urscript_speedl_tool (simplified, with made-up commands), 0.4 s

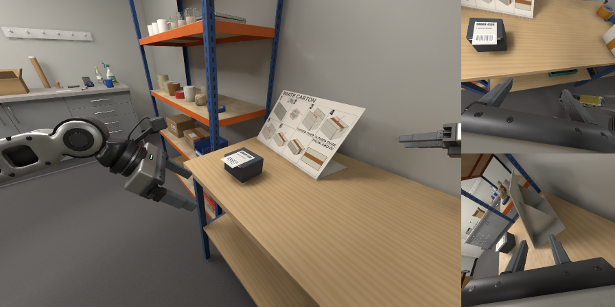R 535 222 453, -51 44 74, 83 49 28, 43. L -98 260 291, 67 71 20, 29 0 -96, 98. Base. Camera 421, 0 50 86, 100 0 0

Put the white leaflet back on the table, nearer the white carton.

right: speedl(in_tool([-0.001, 0.000, -0.003, 0.00, 0.00, 0.00]), a=5)
right: rq_move(156)
left: speedl(in_tool([0.001, 0.001, 0.001, 0.00, 0.00, 0.00]), a=5)
left: rq_move(27)
set_base([0.007, 0.000, 0.279])
